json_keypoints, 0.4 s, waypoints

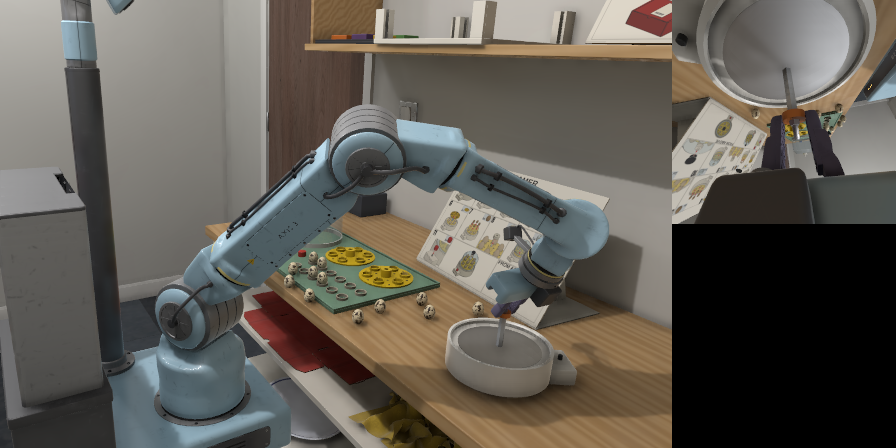R 501 -282 122, 4 49 -87, -100 8 0, 22. Base. Camera -207 -810 514, 53 80 -30, 84 -54 4
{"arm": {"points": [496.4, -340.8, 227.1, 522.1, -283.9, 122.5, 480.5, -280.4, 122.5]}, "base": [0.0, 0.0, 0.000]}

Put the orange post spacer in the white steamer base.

{"arm": {"points": [496.8, -341.1, 180.9, 519.7, -283.6, 76.5, 482.9, -280.8, 76.5]}}
